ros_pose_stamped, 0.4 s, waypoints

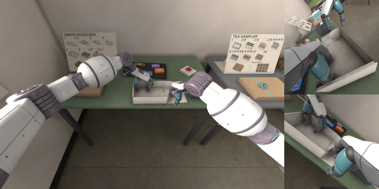R 698 -201 829, -1 0 -100, 99 15 -1, 42, tips 21 26 153, 30 89 155, 6 89 154. L 816 -6 802, 0 0 -100, -4 100 0, 50, tips 21 -22 153, 30 -93 154, 6 -93 154. Base. Head 0 47. Camera 215 0 1384, 68 0 -73, 0 -100 0
right_pose: {position: {x: 0.6981, y: -0.2014, z: 0.8289}, orientation: {x: -0.653, y: -0.757, z: 0.002, w: 0.004}}
right_gripper: {position: 0.0423}
right_thumb: {thumb_x: 0.0214, thumb_y: 0.0263, thumb_z: 0.1532}
right_index: {index_x: 0.0295, index_y: 0.0888, index_z: 0.1546}
right_middle: {middle_x: 0.0057, middle_y: 0.0893, middle_z: 0.1543}
left_pose: {position: {x: 0.8164, y: -0.0059, z: 0.8019}, orientation: {x: -0.021, y: 1.000, z: 0.002, w: 0.001}}
left_gripper: {position: 0.0502}
left_thumb: {thumb_x: 0.0209, thumb_y: -0.0223, thumb_z: 0.1531}
left_index: {index_x: 0.0299, index_y: -0.0926, index_z: 0.1541}
left_middle: {middle_x: 0.0062, middle_y: -0.0932, middle_z: 0.1543}
base: {forward: 0.0000, left: 0.0000, turn_left: 0.000}
head: {pan: 0.000, tilt: 0.819}

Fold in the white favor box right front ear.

right_pose: {position: {x: 0.7113, y: -0.1526, z: 0.8286}, orientation: {x: -0.653, y: -0.757, z: 0.001, w: 0.002}}
right_gripper: {position: 0.0315}
right_thumb: {thumb_x: 0.0214, thumb_y: 0.0313, thumb_z: 0.1532}
right_index: {index_x: 0.0295, index_y: 0.0825, index_z: 0.1546}
right_middle: {middle_x: 0.0057, middle_y: 0.0843, middle_z: 0.1543}
left_pose: {position: {x: 0.8163, y: -0.0049, z: 0.7892}, orientation: {x: -0.022, y: 1.000, z: 0.000, w: 0.000}}
left_gripper: {position: 0.0491}
left_thumb: {thumb_x: 0.0223, thumb_y: -0.0246, thumb_z: 0.1532}
left_index: {index_x: 0.0298, index_y: -0.0953, index_z: 0.1553}
left_middle: {middle_x: 0.0062, middle_y: -0.0935, middle_z: 0.1543}
base: {forward: 0.0010, left: -0.0001, turn_left: 0.001}
